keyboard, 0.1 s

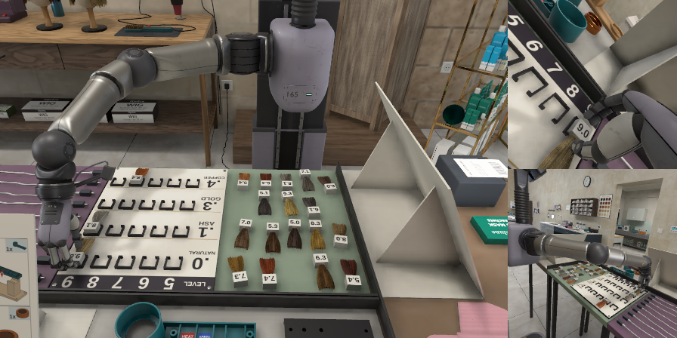R -337 537 470, 1 100 10, 1 10 -100, 31, tips 12 17 104, 20 61 105, 5 61 105, -9 35 50. Base. Camera 1433, 1 58 82, 100 -1 0

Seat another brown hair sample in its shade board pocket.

> d11 r9 w2 q3 z3 ring 0 0 1
